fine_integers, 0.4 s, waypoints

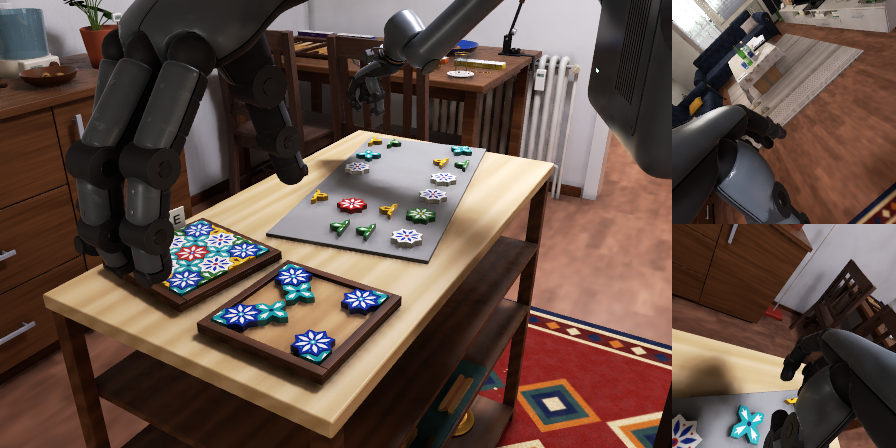R 482 -655 898, 2 0 -100, 66 -75 2, 19, tips 18 22 108, 26 70 109, 6 44 75, -13 40 66. L 428 443 1162, 0 1 -100, -49 -87 0, 96, tips 17 13 122, 29 -106 123, 6 -107 125, -18 -107 121. Base. Camera 315 716 1285, 16 -89 -44, -99 -17 -1
48211,-65529,89820,29310,11047,361,1860,1760,2181,10756,2610,7021,10885,560,4360,7464,-1311,4028,6647,42832,44254,116214,-30323,8017,47,9600,1687,1265,12196,2906,-10599,12349,560,-10691,12459,-1799,-10702,12099,0,0,0

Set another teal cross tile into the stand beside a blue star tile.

47088,-66291,89701,29529,10691,-34,1900,1769,2186,10752,2579,7025,10879,560,4355,7439,-1313,4028,6656,42857,44259,116200,-30323,8018,49,9600,1684,1263,12196,2906,-10598,12349,560,-10690,12459,-1799,-10702,12099,1,-4,6
